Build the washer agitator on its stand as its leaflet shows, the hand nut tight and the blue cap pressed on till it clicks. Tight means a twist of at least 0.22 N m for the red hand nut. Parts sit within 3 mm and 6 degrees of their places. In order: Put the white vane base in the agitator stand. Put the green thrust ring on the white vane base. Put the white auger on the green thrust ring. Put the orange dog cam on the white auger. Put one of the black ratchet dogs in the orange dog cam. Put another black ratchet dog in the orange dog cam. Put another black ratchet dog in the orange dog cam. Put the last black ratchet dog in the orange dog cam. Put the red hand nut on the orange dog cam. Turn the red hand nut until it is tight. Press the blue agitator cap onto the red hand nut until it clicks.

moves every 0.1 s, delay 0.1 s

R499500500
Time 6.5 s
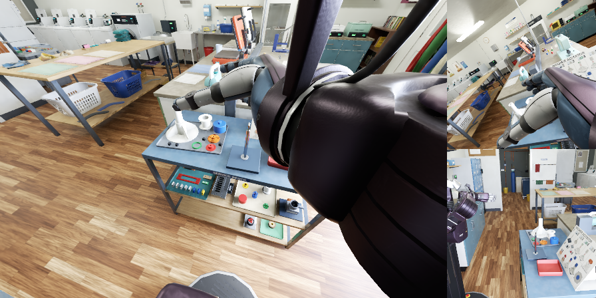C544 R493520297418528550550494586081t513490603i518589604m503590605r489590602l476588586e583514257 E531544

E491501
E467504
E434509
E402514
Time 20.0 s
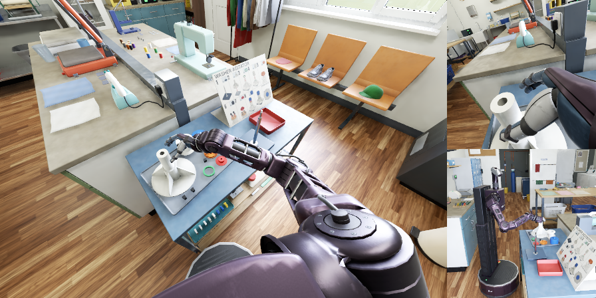C552 R446614335425557467460500592071t513498605i520581606m505581605r492534556l483533550e552604305 E478551

R486511493
hold
hold
hold
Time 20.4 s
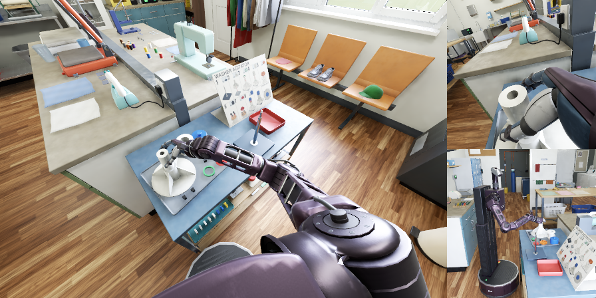C552 R442618333425557467460500592071t513498605i520581606m505581605r492534556l483533550e546608303 E478551

Rt500505500i500496500m500495500
hold
Rt500505500i500496500m500495500
Rt500505500i500496500m500495500
Rt500505500i500496500m500495500
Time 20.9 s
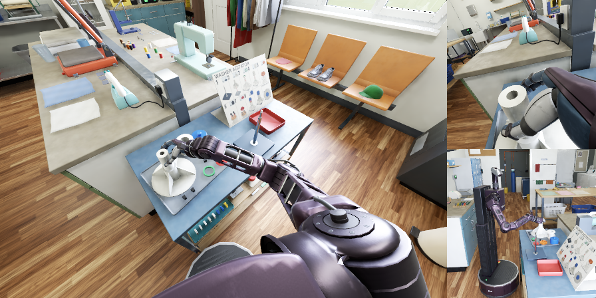C552 R442618333425557467460500592061t513503605i520576606m505576605r492534556l483533550e546607303 E478551

Rt500504500i500496500m500495500
Rt500504500i500496500m500495500
R500500499t500504500i500496500m500495500
Rt500504500i500496500m500495500
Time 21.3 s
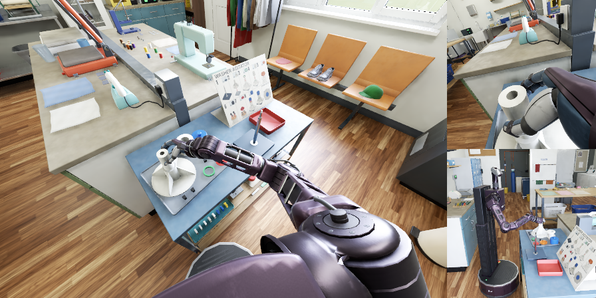C552 R442618333425557467460500592049t513508605i520571606m505569605r492534556l483533550e546607303 E478551

Rt500504500i500496500m500495500
Rt500504500i500496500m500495500
Rt500504500i500495500m500495500
Rt500504500i500495500m500500499
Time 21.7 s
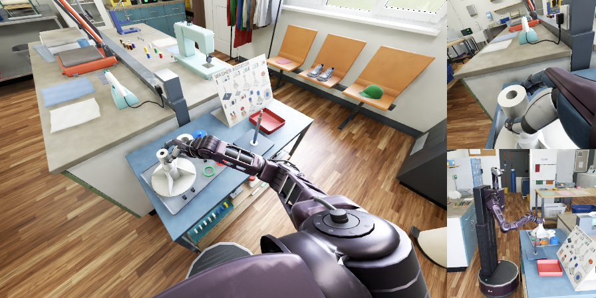C552 R442618333425557467460500592040t513513605i520566606m505564606r492534556l483533550e547607303 E478551

Rt500499500i500497500m500501500
Rt500513498i500494499m500493498r500500499l500500499
Rt502526493i499487497m500486496r500500497l500500498
R499498499t503535487i498482495m500482493
R500490499t503534488m499483494l500500498
R500479499t503534487i498481495m499481494r500500498l500500498
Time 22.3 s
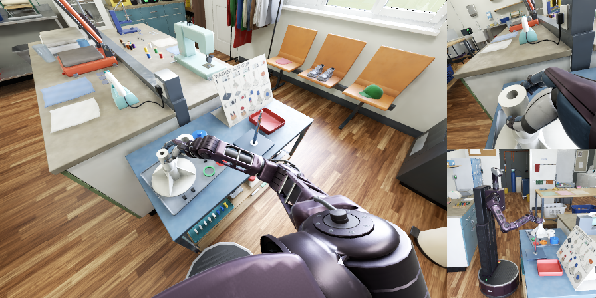C552 R442618333425557467460500592035t513516604i520563605m506563605r492534553l482533548e547607303 E478551

R499462499r500500498
R500449499t505534487r500500498l500500498
R503440500
R508439502500502500500r500500498l500501498
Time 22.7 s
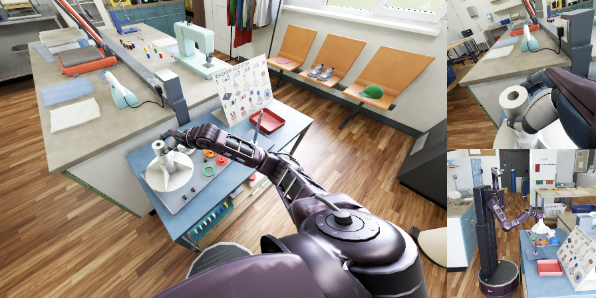C552 R442602333425557467460500592035t511516604i520563605m505563605r492534551l482533546e546604307 E478551

R521444508500505500500e510473518
R534451514500508500500t505535487r500500498l500501498e522473514
R545459519500510499500e531475508
R549464521501512499500e534477503
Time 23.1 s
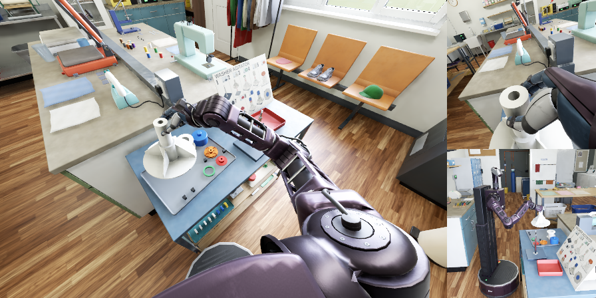C552 R452581338423557473468500595035t512516604i520563605m505563605r492534549l482534544e549593314 E478551

R551468522501512499500r499501499l500501499e537478499
R552470522500513500500e538478496
R553473522500513500500
R554475523500513499500
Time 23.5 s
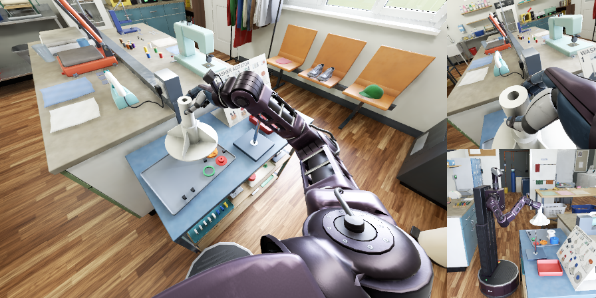C552 R473569348420558488485500599034t512516604i520563605m505563605r491535548l482535543e563584314 E478551

R554478523500513499500t505535487r500501499
R554480524500513499500
R555482524500514499500
R555483523501514499500
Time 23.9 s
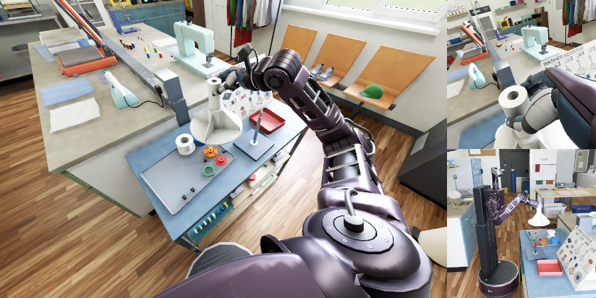C552 R495561358419559502503501600035t512516604i520563605m505563605r491535547l482535543e577576309 E478551

R555483523501514499500
R555483524500513499500
R554483524500513499500
R555484524500514499500
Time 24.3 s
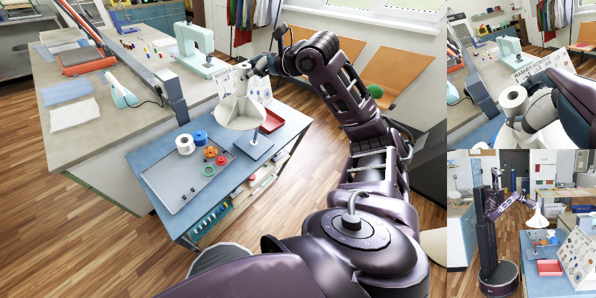C552 R517555369422560517522500598035t512516604i520563605m505563605r491536547l482535543e587570302 E478551

R552491522500514499500
R546501520500512499500
R530513513500508499500e514492484
R512520504e512495485
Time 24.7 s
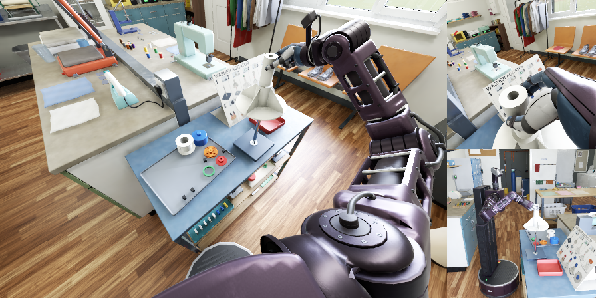C552 R538553378426561530538500593035t512516604i520563605m505563605r491536547l482535543e593565297 E478551

R501516499
hold
hold
hold
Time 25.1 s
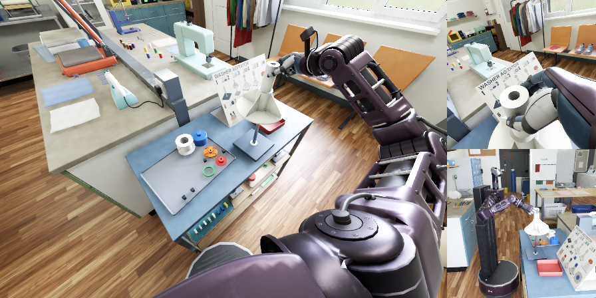C552 R539559379427561531539500592034t512516604i520563605m505563605r491536547l482535543e596564293 E478551

hold
R501503497
R502507496
R501511496
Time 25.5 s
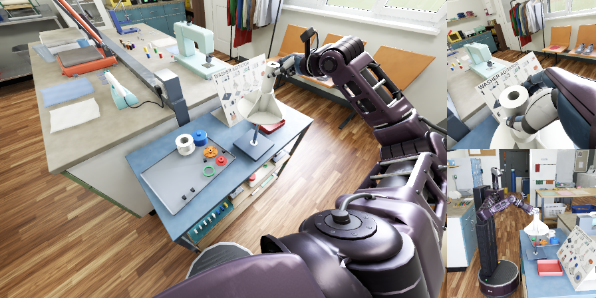C552 R540560379427561531539500592034t512516604i520563605m505563605r491536547l482535543e596564293 E478551

R500510497t506535487m500481493r500501500
R499506498
hold
R499499499
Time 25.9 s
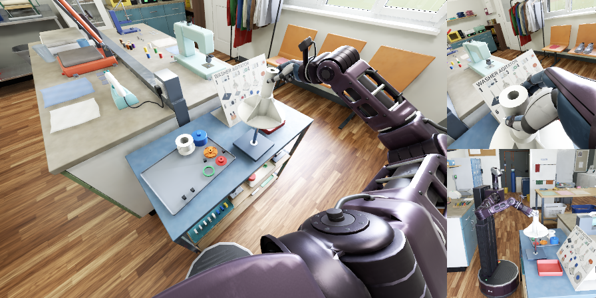C552 R540564378427561531539500592035t514516604i520563605m505562605r491536547l482535543e598563290 E478551

hold
hold
R499506500
R499513501
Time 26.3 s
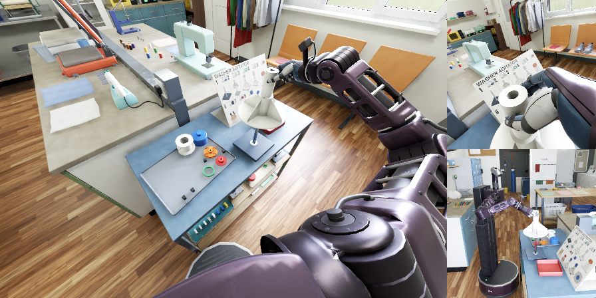C552 R540564378427561531539500592035t514516604i520563605m505562605r491536547l482535543e598563290 E478551

R499518500
R499516499
R498515498500499500500
R497514498
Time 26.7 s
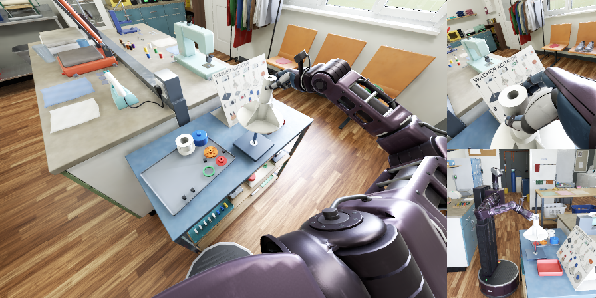C552 R540571379427561531539500592035t514516604i520563605m505562605r491536547l482535543e599563289 E478551

R498508498
Rt503535487i498482496
hold
hold
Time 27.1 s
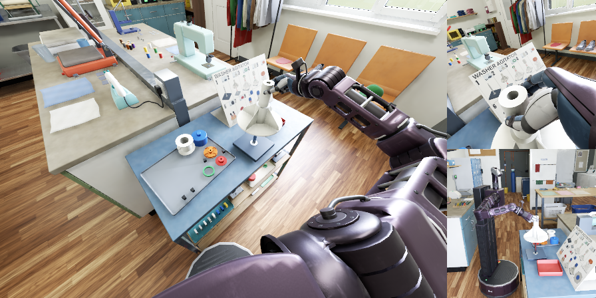C552 R539575379427561530539500592035t513516604i520563605m505562605r491536547l482535543e599564288 E478551

hold
R498512499
R497527499500501500500
R498540499
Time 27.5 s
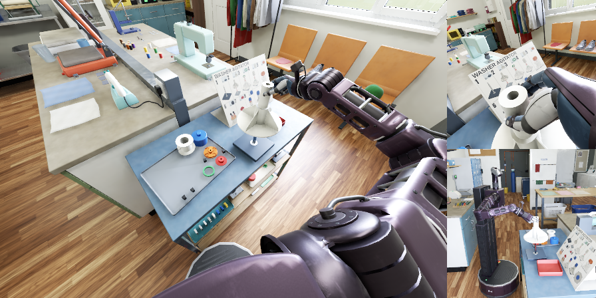C552 R539578379427561530539500592035t513516604i519563606m505562605r491536547l482535543e599564288 E478551

R499545499
R499548498
R499547498
R499545499
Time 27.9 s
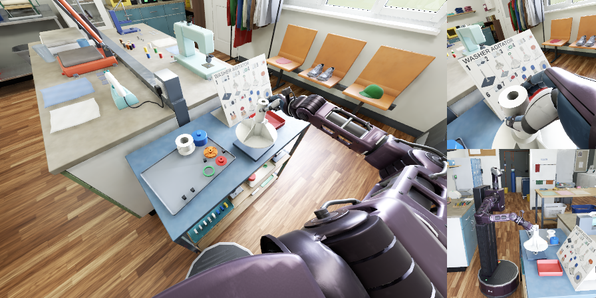C552 R539597379427561531539500592035t513516604i519563606m505562605r491536547l482535543e598571287 E478551

R499540499
R499529498
R499519498
hold
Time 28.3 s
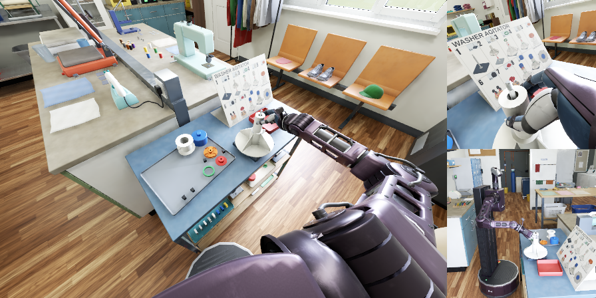C552 R539612378427561531539500592035t513516604i519563606m505562605r491536547l482535543e596581285 E478551

R499502499
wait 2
R499501499t502519496i499491498m500490497
Rt499500500i499500500m500499500
Rt500498500i500502500m500502500
Rt500496500i500504500m500504500
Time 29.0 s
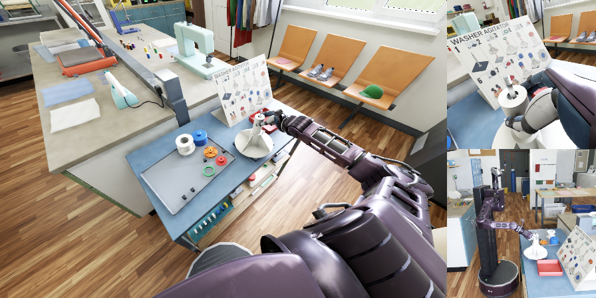C552 R539613379427561531539500592036t513514605i520564606m506563605r491536547l482535543e595583285 E478551

Rt500490500i500510500m500510500r500500501l500500501
R500499499t500486499i500514499m500515499r500500503l500498504
R508492496t500491500i500508500m500509500r500499504l500499503e509484497
R517484492t500497500r500498506l501498504e516470493
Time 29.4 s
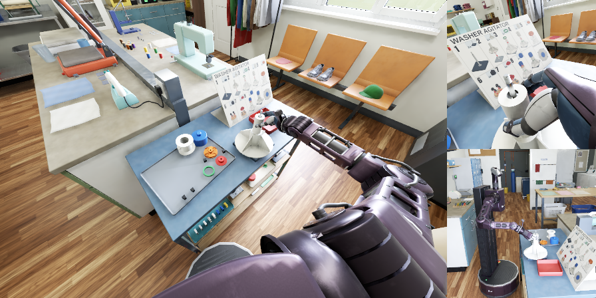C552 R539613379427561531539501592056t513505605i520574606m506573605r491536548l481535544e595583285 E478551

R520481490l500500502e517464492
R519481490r500499503e515460493
R518482491l500500501e512463493
R516483492r500500501e509475491
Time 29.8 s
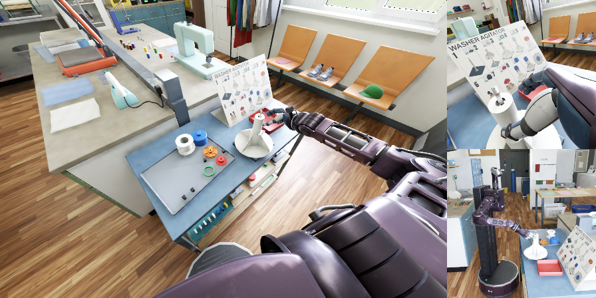C552 R546607376427561531540500592063t513502605i520577606m506577605r492534554l481534548e601570282 E478551

R513485493e507492487
R509490495l500500501e504498491
Re502499496
R500499499
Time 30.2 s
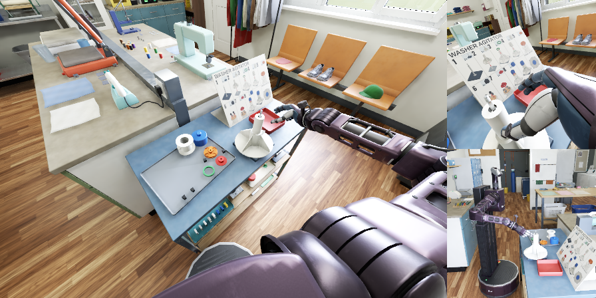C552 R552601373427561531539500592063t513502605i520577606m506577605r492534555l482533549e604564278 E478551

Rl501500501
hold
Rm500499500
Rt500498500i499503500m499491499
Rt500493500i496508500m498473487
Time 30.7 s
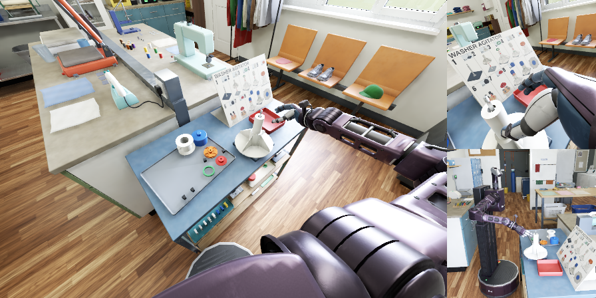C552 R553601373427561531539500592063t513502605i520577606m506577605r492534555l482533550e604564278 E478551

Rt500490499i494511498m499463467
Rt500491499i495508498m501473463
Rt500494499m501488475
hold
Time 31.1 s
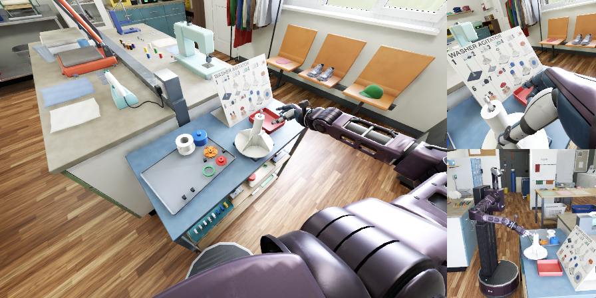C552 R553601373427561531539500592058t513492604i514586605m504539575r492534555l482533550e604564278 E478551

Rm500499495
hold
R499498495500500499500t500509501i500490501
R502495485500499498500
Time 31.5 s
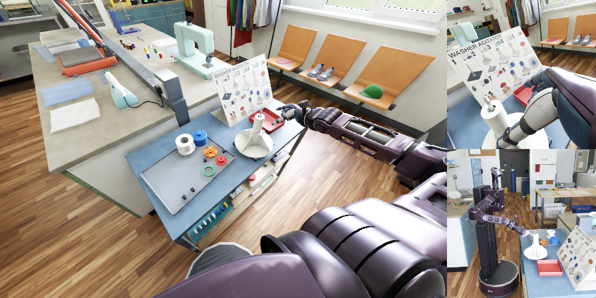C552 R553601373427561531539500592061t513489603i513589604m505536563r492534555l482533550e604564278 E478551

R495499472499496497500t500508501
R478512460498494494500t500510501i500492501m500500499
R461524456497493492500t500501500i499500500e500518485
R452529456497492492500t500499500e497516493
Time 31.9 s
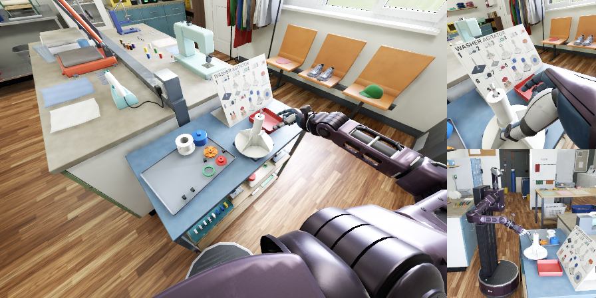C552 R550602363429565527536500593044t513500605i513577605m505536563r492534555l482533550e605571270 E478551

R447530458497491492500
R445530464498491492500
R443531471498491492500
R440531478498492491500
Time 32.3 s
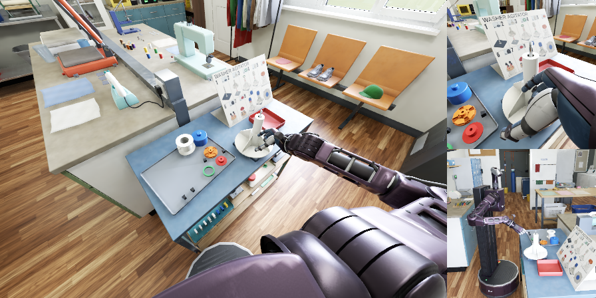C552 R530614346434574517525500597046t513499605i512579605m505536562r492534555l482533550e603579270 E478551

R436531484498492491500
R433530490498491491500
R433530495498491492500
R435531498499492492500
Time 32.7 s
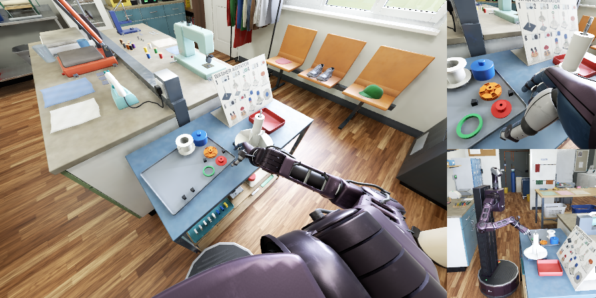C552 R506627339442581509514500599046t513499605i512579605m505536562r492534555l482533550e587600279 E478551

R446532499499493493500
R464530498
R482524499500498498500
R494513499
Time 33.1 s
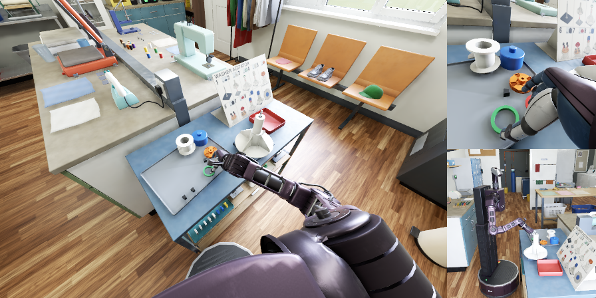C552 R485640338450586502505500600046t513499605i512579605m505536562r492534555l482533550e567614284 E478551

hold
hold
hold
R498511500
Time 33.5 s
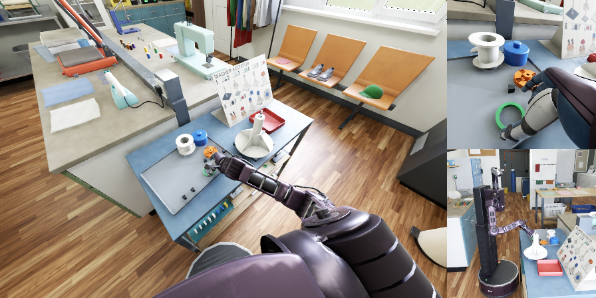C552 R483643338450587502504500600046t513499605i512579605m505536562r492534555l482533550e565615283 E478551

R496523501
R495527501
R496523500
R498513499
